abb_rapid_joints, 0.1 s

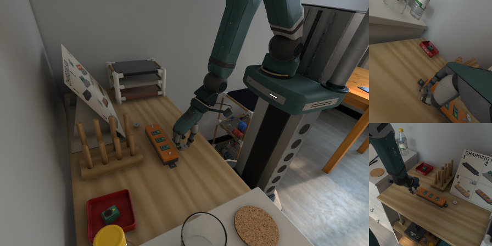R joints -12 36 132 -25 0, 500 105 845, 0 0 -100, 98 20 0, 10, tips 15 27 124, 16 60 125, 7 44 67. Torso joints 655. Camera 727 548 1298, -36 -73 -58, -92 39 8
MoveAbsJ [-11.5,35.9,132.3,-25.4,0.3], vmax, fine, tool0;
g_MoveTo 10.4;
Set_thumb [15.5,26.8,124.0];
Set_index [16.3,60.0,124.8];
Set_middle [6.8,44.3,67.0];
Set_torso [655.3];

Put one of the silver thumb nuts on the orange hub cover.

MoveAbsJ [-9.6,37.4,125.5,-20.1,-0.1], vmax, fine, tool0;
g_MoveTo 0.0;
Set_thumb [16.3,38.8,121.1];
Set_index [17.9,48.3,120.9];
Set_middle [6.7,44.3,64.8];
